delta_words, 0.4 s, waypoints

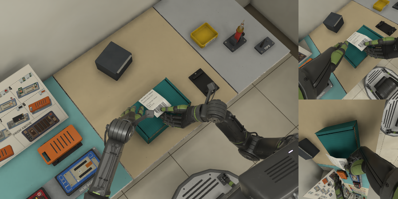R 36 1242 434, -98 9 18, 9 100 -1, 0, tips 15 40 124, 21 51 125, 3 51 125, -12 47 122, -27 49 110. L -45 1209 344, 42 89 -20, 33 -35 -88, 30, tips 56 -104 74, 27 -143 97, 4 -154 102, -18 -145 98, -40 -122 85. Base. Camera 1360, -1 93 36, 100 2 0

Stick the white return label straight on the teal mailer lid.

R right 2 down 8 away 1 tipnear 5 cw 1 tipright 4t501511496i499493497m500496498r500500500l500500500 L right 43 down 3 away 39 tipaway 0 open 1t500500500i500500500r500500500l501501501 B500500500
